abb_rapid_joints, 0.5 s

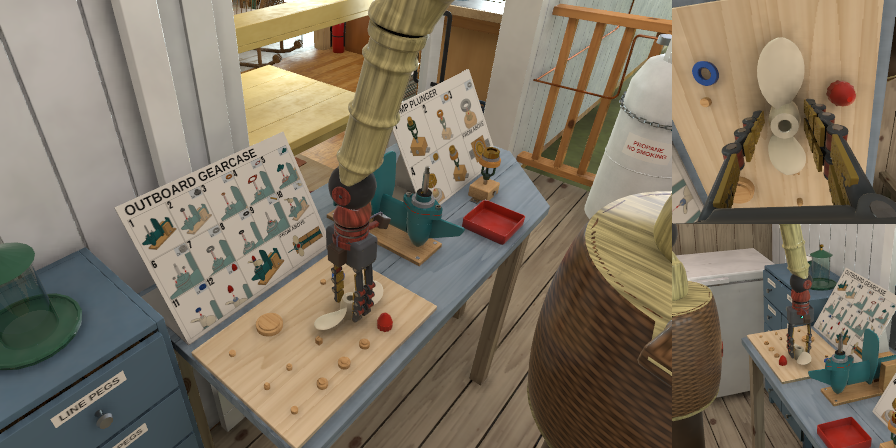R joints -27 41 43 82 1 14 -74, 492 236 47, 0 0 -100, -99 -16 0, 52. Torso joints 414. Base. Camera -74 652 764, 67 -45 -60, -56 -83 0
MoveAbsJ [-26.8,40.7,43.0,82.3,1.2,13.9,-73.5], vmax, fine, tool0;
g_MoveTo 52.0;
Set_torso [414.3];
Set_base [0.0,0.0,0.0];

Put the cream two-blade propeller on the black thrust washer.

g_MoveTo 34.0;
